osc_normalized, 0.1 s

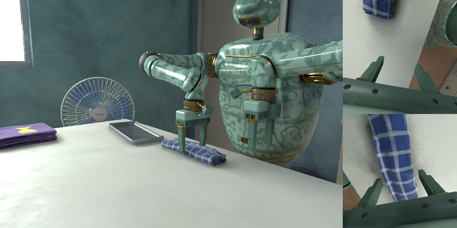R 447 -4 28, 0 0 -100, 100 1 0, 80. L 376 200 77, 0 -1 -100, -100 -2 0, 70. Base. Camera 1022 625 288, -60 -78 -18, -79 61 1

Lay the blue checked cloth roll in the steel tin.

[0.002, 0.001, -0.021, 0.000, 0.000, 0.000, -0.46, 0.000, 0.000, 0.000, 0.000, 0.000, 0.000, -0.26, 0.000, 0.000, 0.000]
